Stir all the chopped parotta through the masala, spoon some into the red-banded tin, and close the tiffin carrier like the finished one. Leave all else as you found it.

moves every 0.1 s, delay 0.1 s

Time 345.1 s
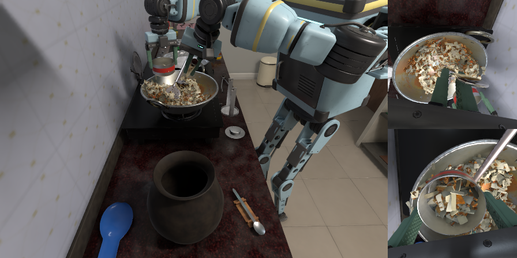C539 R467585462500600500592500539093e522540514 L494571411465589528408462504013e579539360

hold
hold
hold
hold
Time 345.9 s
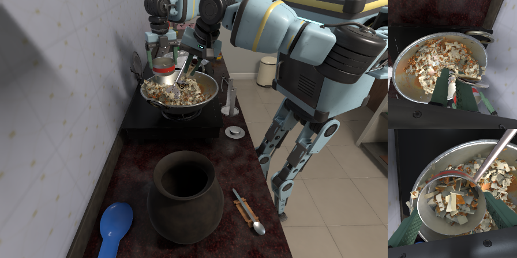C539 R467585462500600500592500539093e522540514 L494571411465589528408462504013e579539360

hold
hold
hold
hold
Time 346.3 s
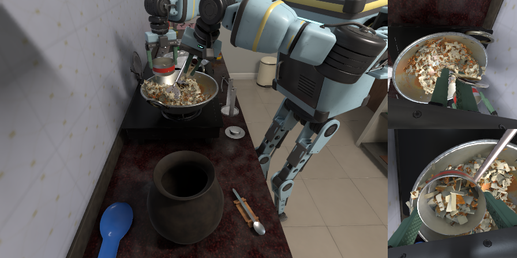C539 R467585461500600500592500539093e522540514 L494571411465589528408462504013e579539360

hold
hold
hold
hold
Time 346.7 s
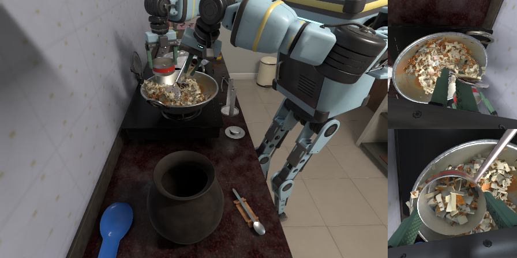C539 R467585461500600500592500539093e522540514 L494571411465589528408462504013e579539360

hold
hold
hold
hold
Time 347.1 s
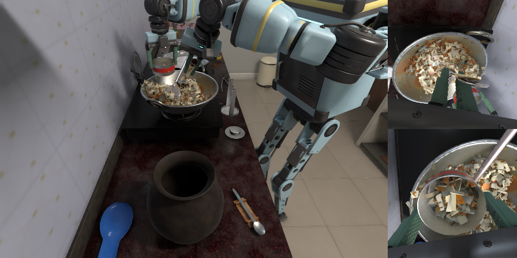C539 R467585461500600500592500539093e522540514 L494571411465589528408462504013e579539360

hold
hold
hold
hold
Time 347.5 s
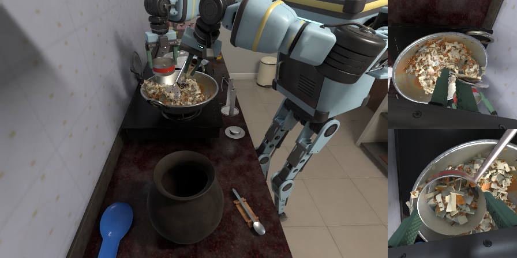C539 R467585462500600500592500539093e522540514 L494571411465589528408462504013e579539360

hold
hold
hold
hold
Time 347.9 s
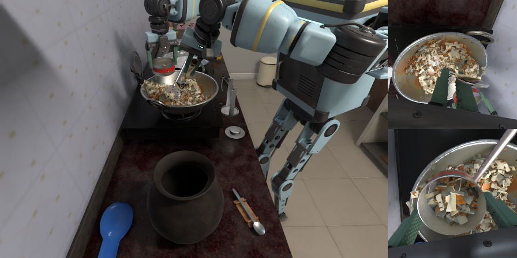C539 R467585461500600500592500539093e522540514 L494571411465589528408462504013e579539360

hold
hold
hold
hold
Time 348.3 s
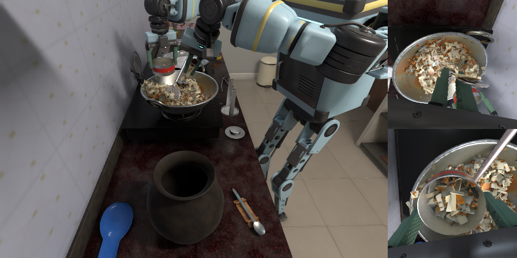C539 R467585461500600500592500539093e522540514 L494571411465589528408462504013e579539360

hold
hold
hold
hold
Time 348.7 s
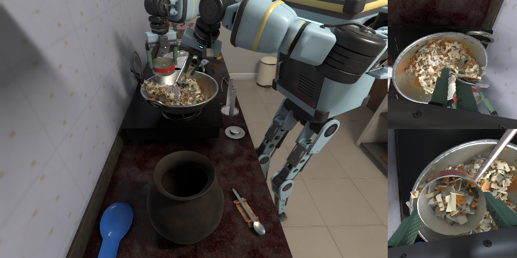C539 R467585461500600500592500539093e522540514 L494571411465589528408462504013e579539360

hold
hold
hold
hold
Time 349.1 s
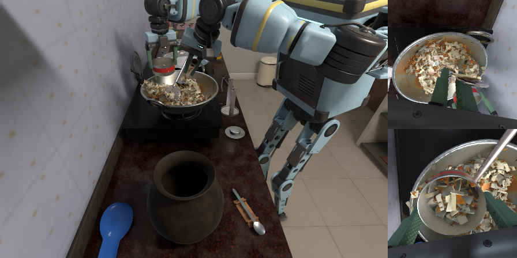C539 R467585462500600500592500539093e522540514 L494571411465589528408462504013e579539360

hold
hold
hold
hold
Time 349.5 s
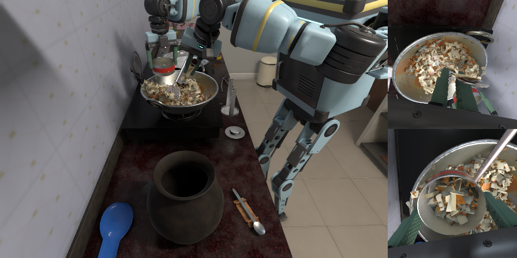C539 R467585462500600500592500539093e522540514 L494571411465589528408462504013e579539360

hold
hold
hold
hold
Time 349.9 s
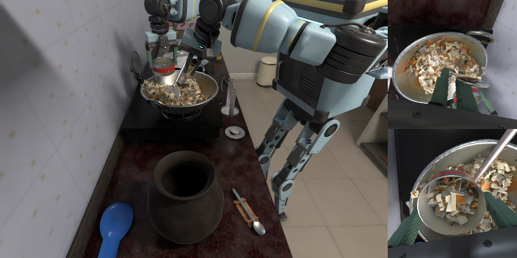C539 R467585462500600500592500539093e522540514 L494571411465589528408462504013e579539360

hold
hold
hold
hold
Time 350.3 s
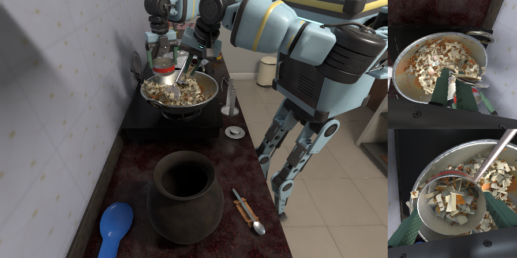C539 R467585462500600500592500539093e522540514 L494571411465589528408462504013e579539360

hold
hold
hold
hold
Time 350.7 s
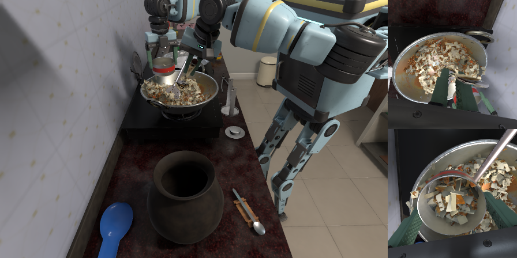C539 R467585462500600500592500539093e522540514 L494571411465589528408462504013e579539360

hold
hold
hold
hold
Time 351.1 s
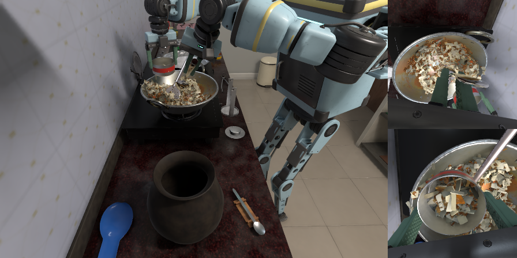C539 R467585462500600500592500539093e522540514 L494571411465589528408462504012e579539360

hold
hold
hold
hold
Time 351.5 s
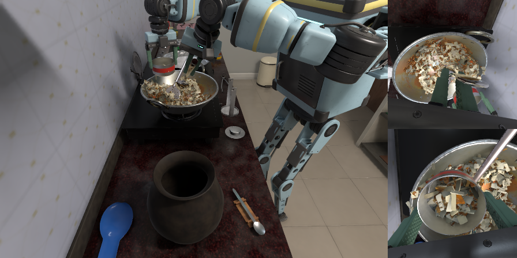C539 R467585461500600500592500539093e522540514 L494571411465589528408462504012e579539360

hold
hold
hold
hold
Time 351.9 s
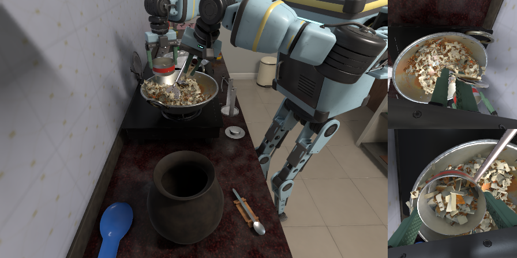C539 R467585461500600500592500539093e522540514 L494571411465589528408462504012e579539360

hold
hold
hold
hold
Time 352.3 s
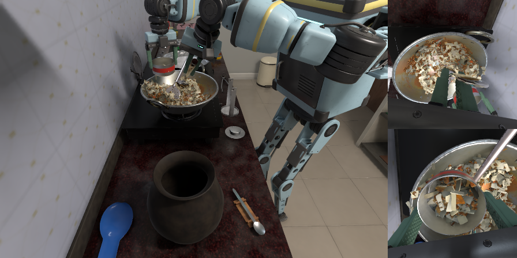C539 R467585461500600500592500539093e522540514 L494571411465589528408462504012e579539360

hold
hold
hold
hold
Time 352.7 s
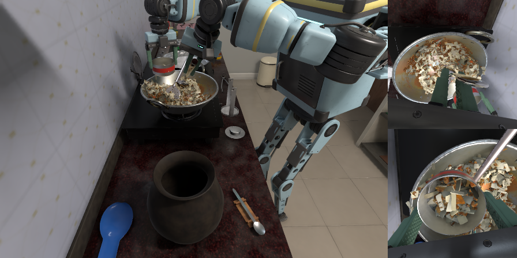C539 R467585461500600500592500539093e522540514 L494571411465589528408462504012e579539360

hold
hold
hold
hold
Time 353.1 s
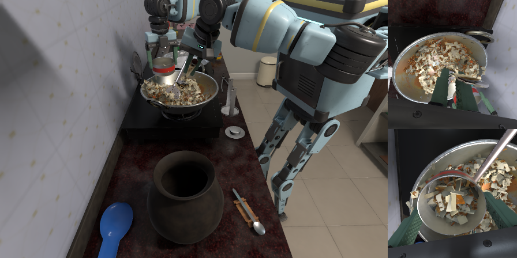C539 R467585462500600500592500539093e522540514 L494571411465589528408462504012e579539360

hold
hold
hold
hold
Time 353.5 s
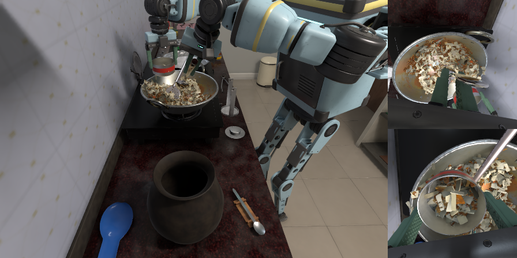C539 R467585462500600500592500539093e522540514 L494571411465589528408462504012e579539360

hold
hold
hold
hold
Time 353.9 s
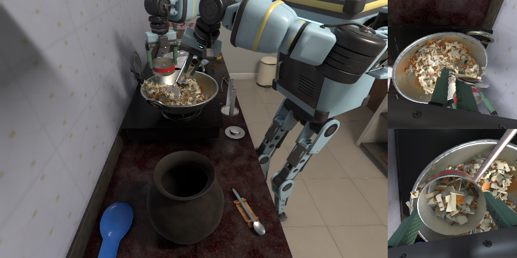C539 R467585462500600500592500539093e522540514 L494571411465589528408462504012e579539360

hold
hold
hold
hold
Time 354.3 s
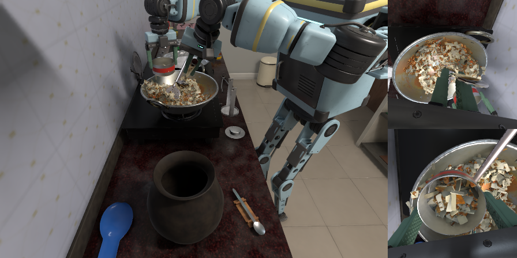C539 R467585462500600500592500539093e522540514 L494571411465589528408462504012e579539360

hold
hold
hold
hold
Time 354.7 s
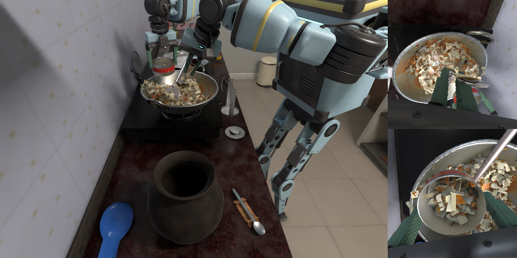C539 R467585461500600500592500539093e522540514 L494571411465589528408462504012e579539360

hold
hold
hold
hold
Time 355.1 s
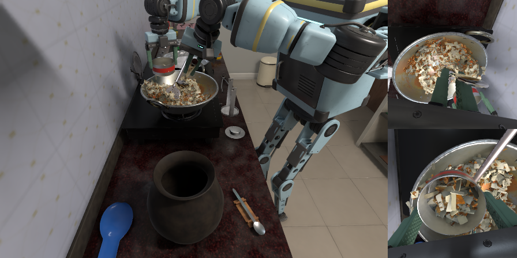C539 R467585461500600500592500539093e522540514 L494571411465589528408462504012e579539360

hold
hold
hold
hold
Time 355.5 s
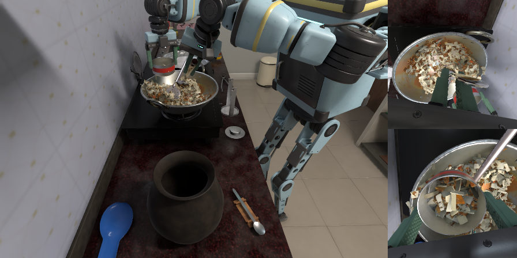C539 R467585462500600500592500539093e522540514 L494571411465589528408462504012e579539360

hold
hold
hold
hold
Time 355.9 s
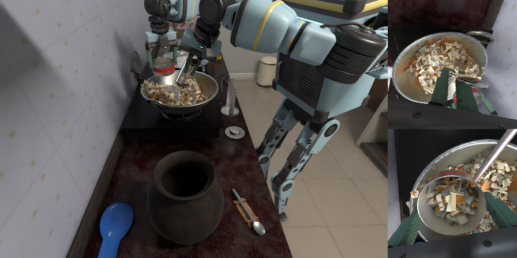C539 R467585461500600500592500539093e522540514 L494571411465589528408462504012e579539360

hold
hold
hold
hold
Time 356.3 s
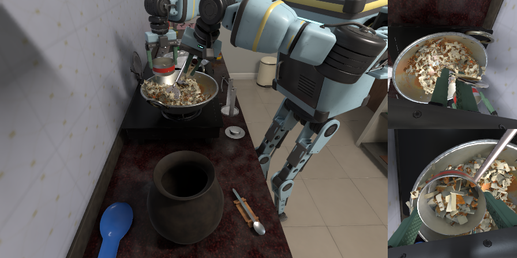C539 R467585461500600500592500539093e522540514 L494571411465589528408462504012e579539360

hold
hold
hold
hold
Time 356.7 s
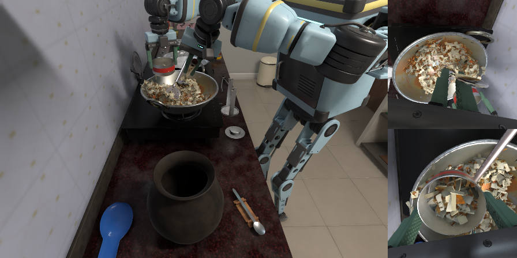C539 R467585462500600500592500539093e522540514 L494571411465589528408462504012e579539360

hold
hold
hold
hold
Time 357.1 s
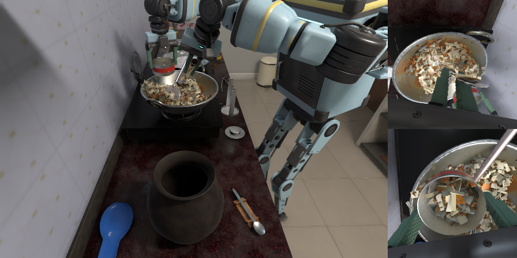C539 R467585461500600500592500539093e522540514 L494571411465589528408462504012e579539360

hold
hold
hold
hold
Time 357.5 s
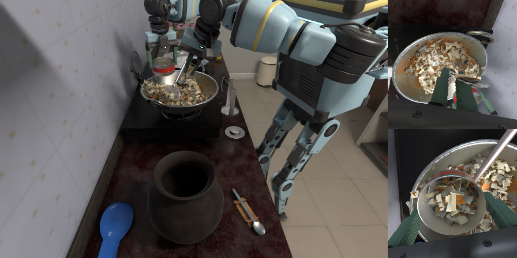C539 R467585462500600500592500539093e522540514 L494571411465589528408462504012e579539360

hold
hold
hold
hold
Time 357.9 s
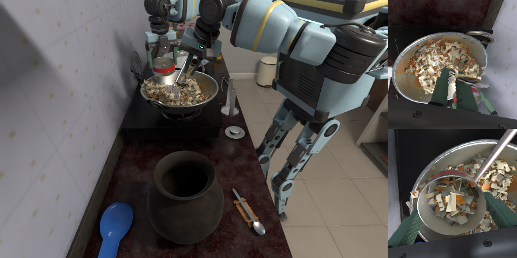C539 R467585462500600500592500539093e522540514 L494571411465589528408462504012e579539360

hold
hold
R507495503 L503499499503501499500
R516490506 L507499497506502497500
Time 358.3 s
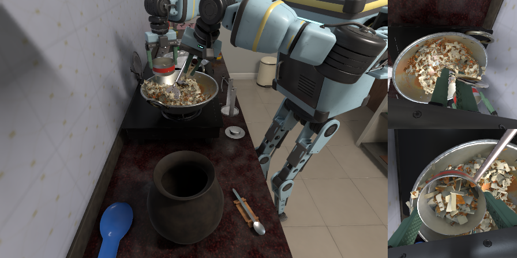C539 R467585462500600500592500539093e522540514 L494571411465589528408462504012e579539360

R526485509 L513498495510503494500
R535482512500501500500 L518497493514504492500
R542485515500503499500 L523498490518505490500
R546490517500504499500e502495540 L529498487521506488500
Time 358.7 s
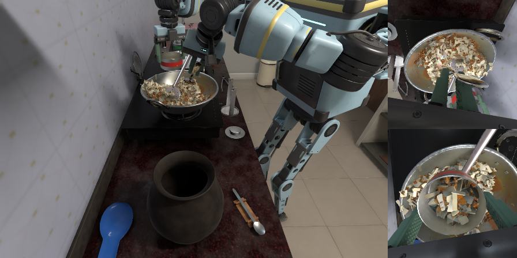C539 R478579465499600500592501539093e521538528 L500570409473586543405469503012e582542356

R547496518500505499500e504497539 L535501482521506487500e519519478
R548500518500507499500e505500535 L540504478520506488500
R548501518500507499500e507501531 L542508476518506490500
R548502518500507499500e507501529 L544513475515505491500
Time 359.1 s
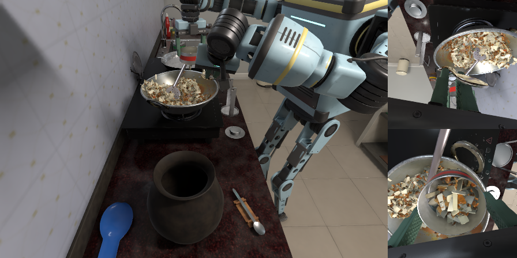C539 R498577473499600500595501531093e523537545 L514570402492572569401485504013e591551347

R547502518500507499500e508500526 L544513474514504492500
R548504518500507499500 L543517474513504491500
R546506516500508499500 L539520477511504493500
R544514514500508498500 L534529481509503494500
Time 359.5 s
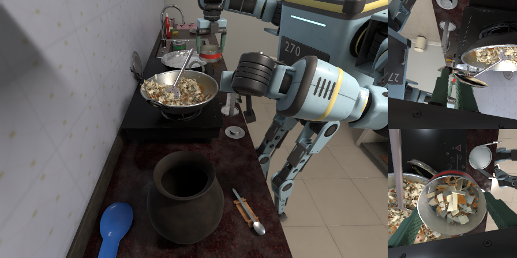C539 R519578481499600500598501521093e526537557 L533576390505555583400496509013e605560337

R538525508500507499500 L525538488506502497500
R533535503500507499500 L517546495502501499500
R530541501500507499500 L514551497
R527539501500507500500e498515498 L512550497e512515499
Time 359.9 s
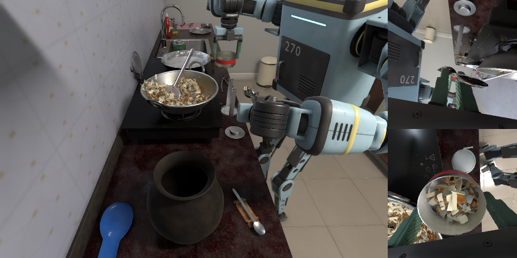C539 R536589485500600500600500510093e528542562 L545592385510547588401500512013e616569334

R522534504500505500500e499513501 L510550498e507515502
R515529507500503499500e502514505 L508551499e503517505
R506523509 L504552500e498519508
R501516509 L501552500
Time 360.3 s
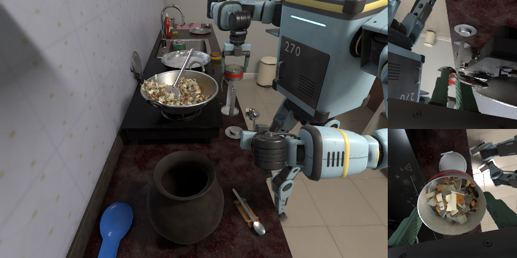C539 R546605487500600500600500502093e527549562 L550615384510547588401500512013e619576335

R500508505500500500500 L500552501
R500502502 L500551501
L500547500
L500542500
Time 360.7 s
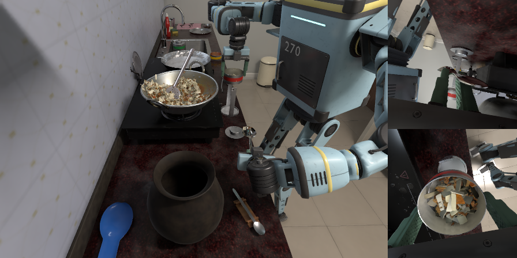C539 R546609490500600500600500502093e529551565 L550638384510547588401500512013e616586341

L500531500500500500500
L501522501
L500516500
L500515500
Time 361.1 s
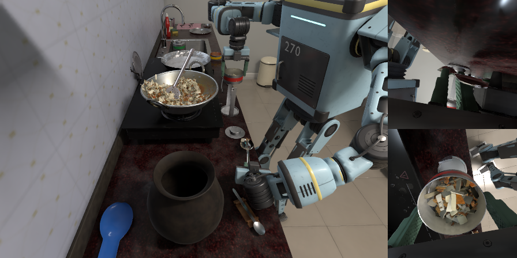C539 R546609490500600500600500502093e529551565 L550653384510547588401500512013e612593346

L500514500
L500512500
L500508500
hold
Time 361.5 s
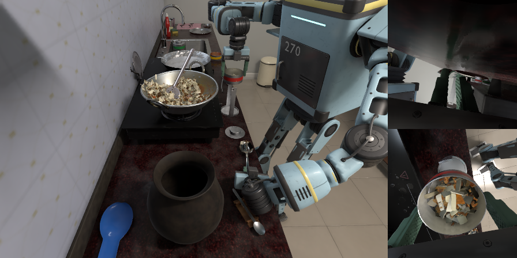C539 R546609490500600500600500502093e529551565 L550659384511546588401500512013e609596350

hold
L500500500
hold
hold
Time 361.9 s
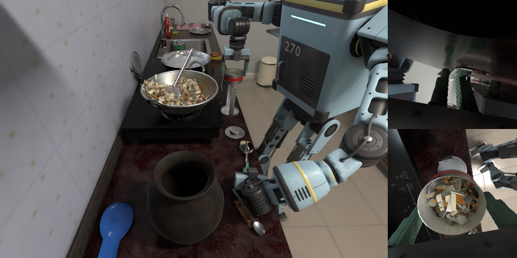C539 R546609490500600500600500502093e529551565 L550660384510547588401500511013e609596350

hold
hold
hold
hold
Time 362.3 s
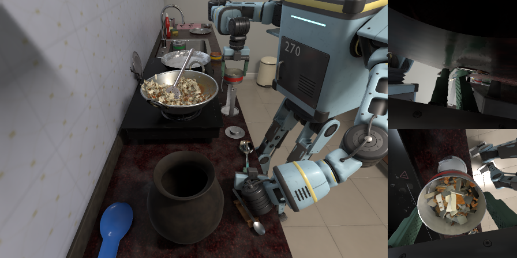C539 R546609490500600500600500502093e529551565 L550660384510547588401500511012e609596350

hold
hold
hold
hold
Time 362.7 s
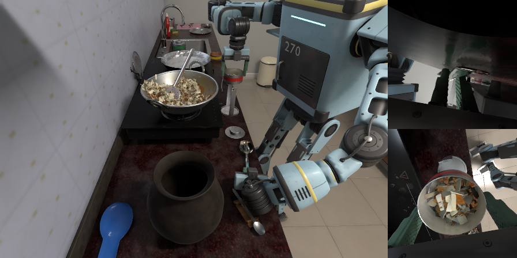C539 R546609490500600500600500502093e529551565 L550660384510547588401500512012e609596350

hold
hold
hold
hold
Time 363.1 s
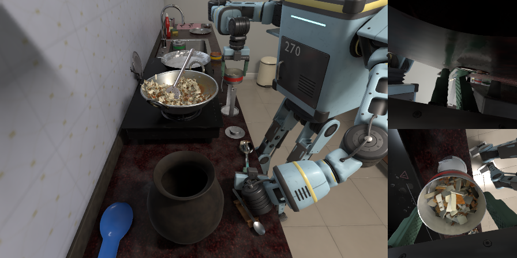C539 R546609490500600500600500502093e529551565 L550660384510547588401500512012e609596350

hold
hold
hold
hold
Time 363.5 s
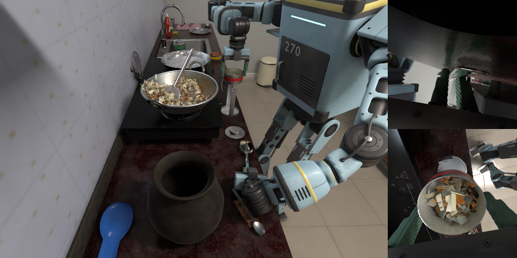C539 R546609490500600500600500502093e529551565 L550660384510547588401500512012e609596350

hold
hold
hold
hold
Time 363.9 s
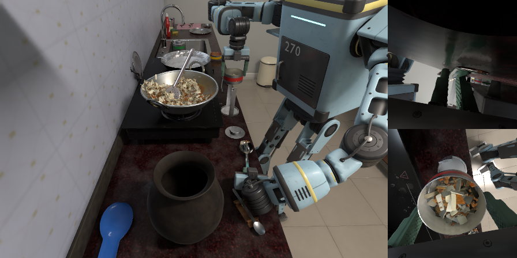C539 R546609490500600500600500502093e529551565 L550660384510547588401500512012e609596350

hold
hold
hold
hold
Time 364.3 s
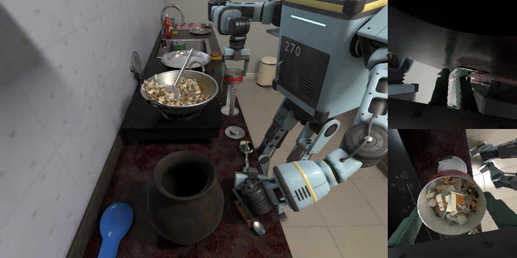C539 R546609490500600500600500502093e529551565 L550660384510547588401500512012e609596350

R501504504
R501509507 L500500500500500500522
R501513505
R500516502 L500499500
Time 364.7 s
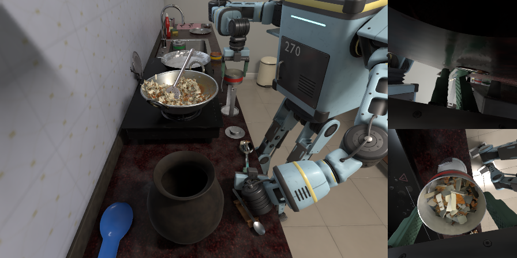C539 R546611491500600500600500502093e529553566 L550660384510547588401500512012e609596350

R500520500 L500492500
R500524500 L500484499
R500529500 L500477499
R500535500 L500472501
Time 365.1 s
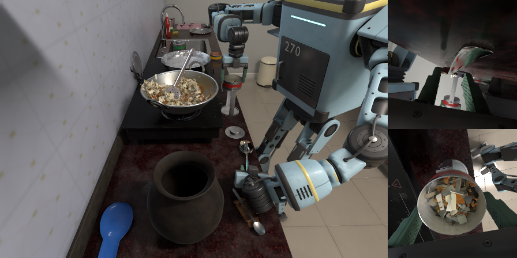C539 R546620492500600500600500502093e530558567 L550656384510547588401500511034e611594348

R500536500e501516496 L500469504e508484485
R500536500e501515496 L500467506
R500536500e502517496 L500465508
R500535500e502518496 L500464509
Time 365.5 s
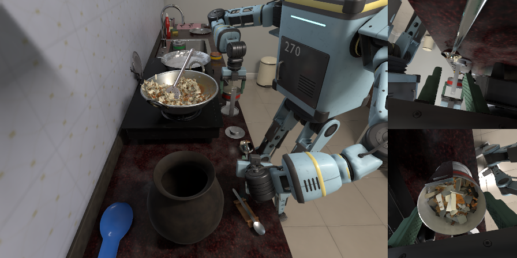C539 R546636492500600500600500502093e531565565 L550643385510547588401500512034e615588342

R500530501e502515496 L500471508
R500523500e502511497 L500481505
R500516499 L500490502
R500511500
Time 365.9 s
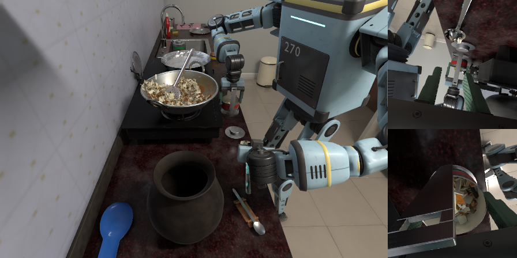C539 R546649492500600500600500502093e531572564 L550630389510547588401500512034e618583338

R500509501
R500508500
hold
R500501500
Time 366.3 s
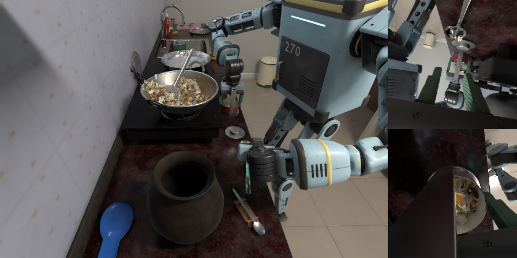C539 R546654492500600500600500502093e532574563 L550629389510547588401500512034e618582338

hold
hold
hold
hold
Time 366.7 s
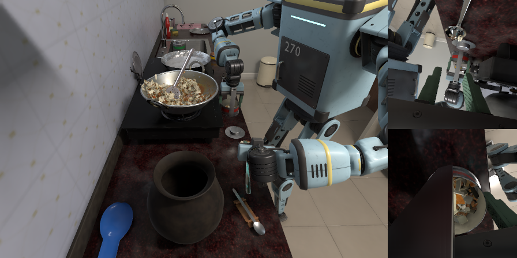C539 R546654492500600500600500502093e532574563 L550630389510547588401500512034e618583338

hold
hold
hold
hold
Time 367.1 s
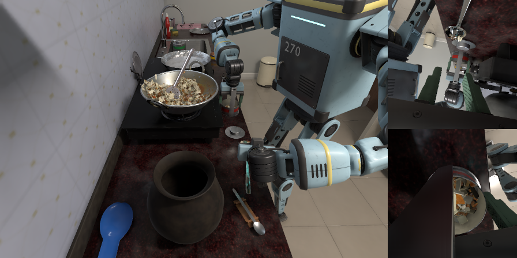C539 R546654492500600500600500502093e532574563 L550630389510547588401500512034e618583338

R500502500
R500504500
hold
hold
